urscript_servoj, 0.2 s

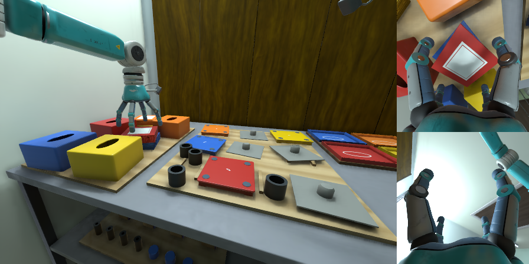R joints 72 59 -47 107 -6 18 24, 479 -42 432, 15 96 23, -97 11 20, 126, tips 0 -70 123, 70 0 123, 0 70 123, -70 0 123. L joints 88 50 -89 53 -76 80 -53, 611 347 86, 0 -1 -100, 30 -95 1, 126, tips 0 70 123, 69 0 123, 0 -69 123, -69 0 123. Torso joints 383. Base. Head 14 18. Camera 168 23 219, 92 24 -31, 25 -97 0
servoj([1.2592, 1.0295, -0.8288, 1.8737, -0.1013, 0.3199, 0.4210]) # right
rq_move(0) # right
set_thumb([0.000, -0.070, 0.123]) # right
set_index([0.070, 0.000, 0.123]) # right
set_middle([0.000, 0.070, 0.123]) # right
set_ring([-0.070, 0.000, 0.123]) # right
servoj([1.5412, 0.8702, -1.5544, 0.9239, -1.3198, 1.4021, -0.9325]) # left
rq_move(1) # left
set_thumb([0.000, 0.070, 0.123]) # left
set_index([0.069, 0.000, 0.123]) # left
set_middle([0.000, -0.069, 0.123]) # left
set_ring([-0.069, 0.000, 0.123]) # left
set_torso([0.383])
set_base([0.000, 0.000, 0.0000])
set_head([0.2529, 0.3112])

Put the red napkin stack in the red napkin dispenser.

servoj([1.2897, 1.0819, -0.9085, 1.8756, -0.1515, 0.4505, 0.4172]) # right
set_index([0.070, 0.000, 0.123]) # left
set_middle([0.000, -0.070, 0.123]) # left
set_ring([-0.070, 0.000, 0.123]) # left
